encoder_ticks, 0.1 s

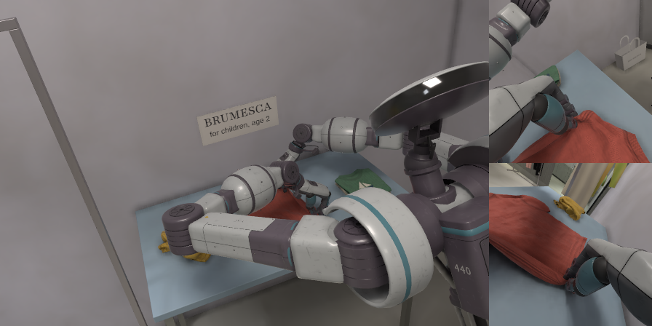R joints 99 26 -77 68 101 -61 -52, 847 -16 26, 0 1 -100, 11 99 1, 0, tips 19 49 154, 32 63 155, 5 63 154. L joints 107 40 -95 110 96 -49 -32, 598 -19 45, 0 1 -100, 9 100 1, 0, tips 22 -46 154, 31 -65 155, 6 -60 154. Torso joints 421. Base. Camera -385 609 1030, 80 -30 -53, -42 -90 -13
3172,2348,1175,2821,3197,1349,1459,0,19,49,154,32,63,155,5,63,154,3263,2507,972,3299,3143,1489,1681,0,22,-46,154,31,-65,155,6,-60,154,421,0,0,2048

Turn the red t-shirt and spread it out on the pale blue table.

3177,2350,1176,2826,3198,1346,1464,0,25,84,138,28,39,144,7,53,149,3283,2507,976,3308,3156,1479,1692,0,25,-82,138,28,-39,143,6,-50,149,421,0,0,2048
